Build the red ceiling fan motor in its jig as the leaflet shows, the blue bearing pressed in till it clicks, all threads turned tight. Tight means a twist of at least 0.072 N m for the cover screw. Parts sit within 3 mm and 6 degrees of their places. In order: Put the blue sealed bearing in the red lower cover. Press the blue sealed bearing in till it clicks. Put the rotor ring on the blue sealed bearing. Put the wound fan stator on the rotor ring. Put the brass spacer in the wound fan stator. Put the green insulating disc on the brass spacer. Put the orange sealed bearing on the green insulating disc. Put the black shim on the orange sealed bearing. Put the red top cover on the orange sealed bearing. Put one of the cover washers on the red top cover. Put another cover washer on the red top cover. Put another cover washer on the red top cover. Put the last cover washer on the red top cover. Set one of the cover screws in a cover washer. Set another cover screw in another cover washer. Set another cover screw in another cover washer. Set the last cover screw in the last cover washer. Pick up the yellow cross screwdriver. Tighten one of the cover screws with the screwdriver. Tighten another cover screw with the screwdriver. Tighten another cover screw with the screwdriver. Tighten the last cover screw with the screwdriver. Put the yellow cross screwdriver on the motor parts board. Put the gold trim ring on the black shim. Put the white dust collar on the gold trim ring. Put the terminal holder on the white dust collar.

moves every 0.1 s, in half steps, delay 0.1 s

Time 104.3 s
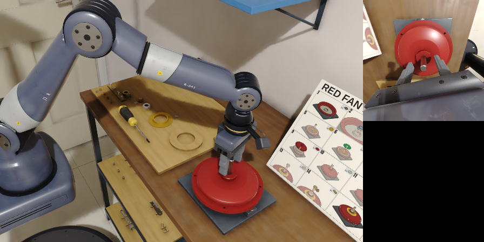C538 R536651396500600500435500424056e458562399

R480458518
R456478543500496500500
R434488567500492500500
R419498581500490500500
R414504588500490500466
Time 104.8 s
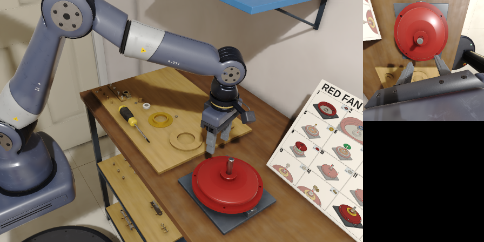C538 R523643409500600500439500421056e445552405

R410508590501488502500
R412510589501486502500
R414512588502484499500
R412512589502482499500
R412514589501480502500
